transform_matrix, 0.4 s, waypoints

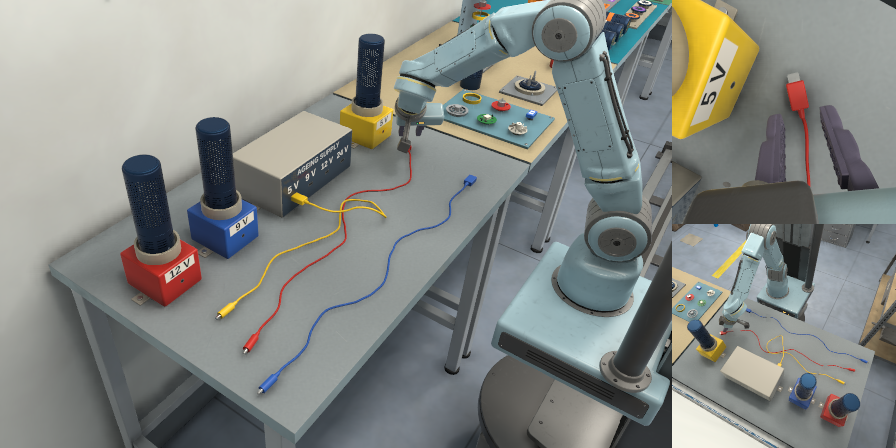R 570 -36 58, 29 -37 -88, -77 -63 1, 29. Camera -22 1079 773, 45 -64 -63, -81 -59 3
matrix: 0.561 -0.775 0.292 0.570 -0.678 -0.632 -0.374 -0.036 0.475 0.012 -0.880 0.058; gripper: 0.029

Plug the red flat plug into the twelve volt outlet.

matrix: 0.584 -0.749 0.313 0.579 -0.659 -0.663 -0.356 -0.049 0.475 0.002 -0.880 0.032
